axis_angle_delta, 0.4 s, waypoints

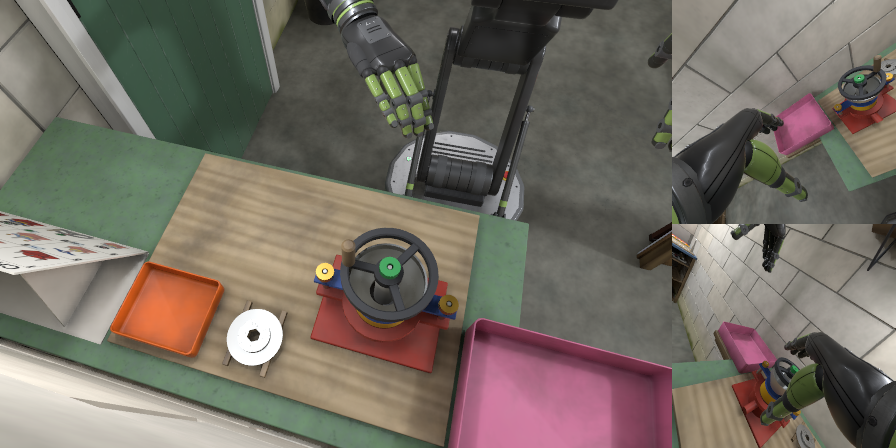R 497 -206 304, 38 33 -86, 66 56 50, 96, tips 15 -12 123, 21 106 124, 4 106 125, -13 107 122, -28 104 102. L 532 70 433, 0 0 -100, -100 0 0, 96, tips 15 12 123, 21 -106 124, 4 -106 125, -13 -107 122, -28 -104 102. Base. Camera 937 -183 787, -44 -14 -89, -24 97 -3

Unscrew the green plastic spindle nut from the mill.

right position: 0.0 -0.2 0.0; rotation: 0.67 0.28 0.69 0.1; thumb: 0.0 0.0 0.0; ring: 0.0 0.0 0.0
left position: 0.0 -0.2 0.0; rotation: 0.52 -0.84 -0.12 0.1
base: 6.9 -9.5 -0.9
